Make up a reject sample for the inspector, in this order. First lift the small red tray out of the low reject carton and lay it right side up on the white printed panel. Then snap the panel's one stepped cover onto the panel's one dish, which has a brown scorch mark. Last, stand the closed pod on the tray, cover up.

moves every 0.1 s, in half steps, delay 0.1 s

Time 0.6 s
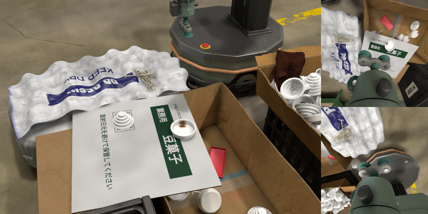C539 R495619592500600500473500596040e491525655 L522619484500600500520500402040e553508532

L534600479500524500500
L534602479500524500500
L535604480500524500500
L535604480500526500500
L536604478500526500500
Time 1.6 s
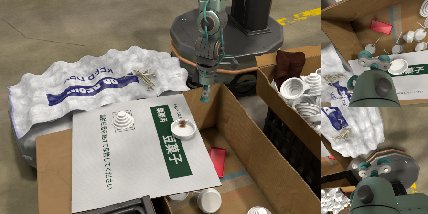C539 R495619592500600500473500596040e491525655 L540674472501600501475501403040e540545500

L528602478498526501500
L526602475500526500500
L523606474500528500500
L521606474500524500500
L516606474500520500500
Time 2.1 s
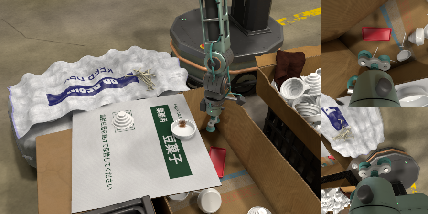C539 R495619592500600500473500596040e491525655 L547702466502600501452501412040e538573491

L515606475500514500500
L513606476500510500500
L511604478
L511600480498502501500
L509580484
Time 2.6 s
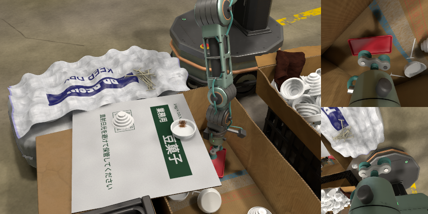C539 R495619592500600500473500596040e491525655 L550731459503600501443502418040e543604490

L505556489
L501532494
hold
L500502500
hold
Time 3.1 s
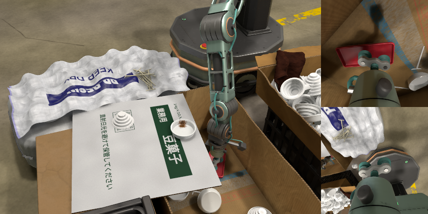C539 R495619592500600500473500596040e491525655 L551741457502600501443502418040e548619493

hold
L500508500
L497520499
L497528499
L497526499500498500460
L500520500
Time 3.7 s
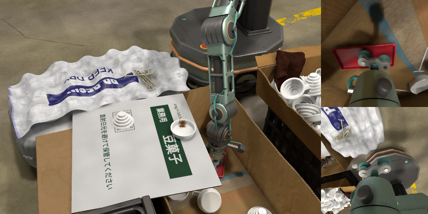C539 R495619592500600500473500596040e491525655 L551745457502600501443502418040e550624494

L500518500
L500514500
hold
hold
L498496501
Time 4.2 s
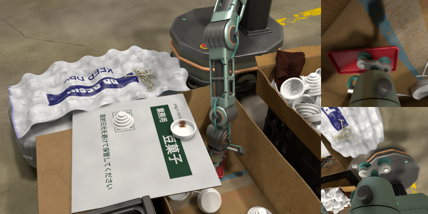C539 R495619592500600500473500596040e491525655 L551748457502600500444502417000e552628496

L498484501
L499458503
L498434504e473420472
L496414508
L495402513502502499500
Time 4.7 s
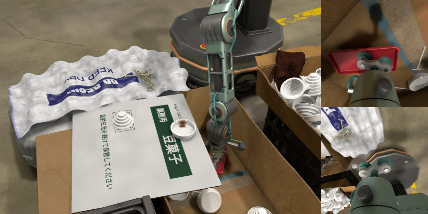C539 R495619592500600500473500596040e491525655 L551740458501600500444501417000e548618492

L494394516
L494394516
L494394516
L494394516
L494394516
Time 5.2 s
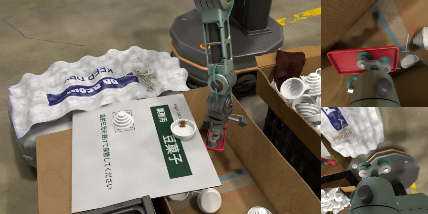C539 R495619592500600500473500596040e491525655 L549713462501600500443501418000e541588489

L493396515
L483396514e490402524
L468402513502502499500e486410532
L442420508502506499500e477428538
L419440503501510497500e469452539
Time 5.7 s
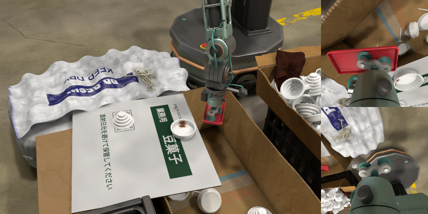C539 R495619592500600500473500596040e491525655 L545686466501600500443501418000e538561494

L406468497499510498500
L396484494500512500500
L392496492500512500500
L392500492500512500500
L392508492500512500500
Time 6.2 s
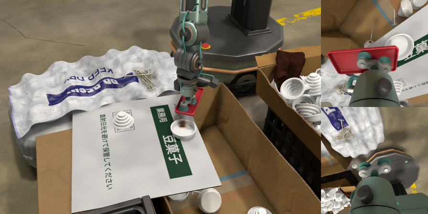C539 R495619592500600500473500596040e491525655 L521677465502600500435502424000e528556503

L398518493500510500500
L418540494500508500500
L443558495499506503500
L469556497499504503500
L487542499
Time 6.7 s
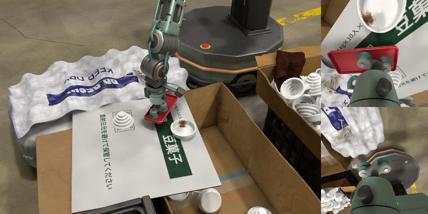C539 R495619592500600500473500596040e491525655 L497685464503600500429502430000e520570506

L498526501
L502518499
L502510499
hold
hold
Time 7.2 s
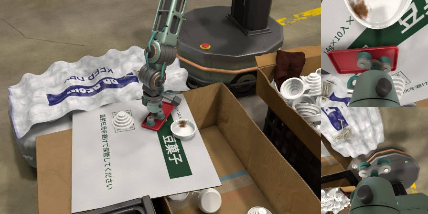C539 R495619592500600500473500596040e491525655 L496691464502600500428501430000e519576505

L500504500500500500530
hold
hold
hold
hold
hold
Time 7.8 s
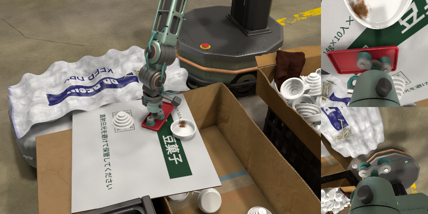C539 R495619592500600500473500596040e491525655 L496692464502600500428501430040e519576505

L502496499
L502482499
L500458500
L498430501
L482416498
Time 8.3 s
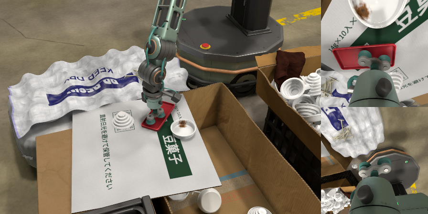C539 R495619592500600500473500596040e491525655 L496686464502600500428501430040e519572506

L454422493
L424446489500500500500
L403474487499500503500
L398496486
L400504486499500503500
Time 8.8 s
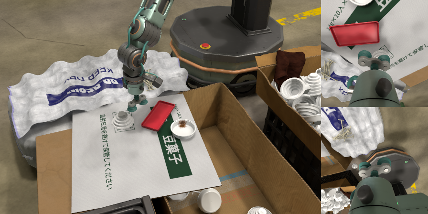C539 R495619592500600500473500596040e491525655 L478671461501600500428500430040e518566509

L420510490499500503500
L447516493
L473518497
L489510498
hold
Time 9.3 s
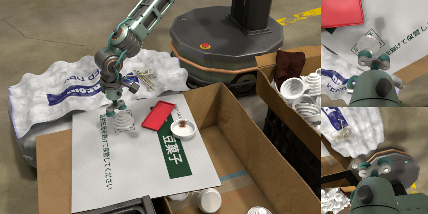C539 R495619592500600500473500596040e491525655 L463674459500600500428500430040e516584508

hold
L497514499500500500460
L493526497
L494530499
L497524499
